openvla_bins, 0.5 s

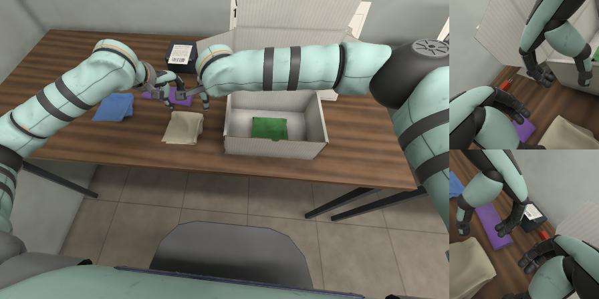R -59 -138 550, -10 49 86, -20 -86 47, 39, tips 13 13 104, 18 65 105, 3 65 106. L -140 -145 556, 12 51 85, -40 81 -43, 40, tips 12 -13 105, 18 -66 105, 3 -66 106. Base. Head 6 54. Camera 567, -1 -47 -88

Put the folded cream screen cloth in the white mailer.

98 135 180 128 129 129 124 128 128 128 128 128 128 128 128 128 100 136 180 128 129 128 128 128 128 128 128 128 128 128 128 128 128 128 128 128 128
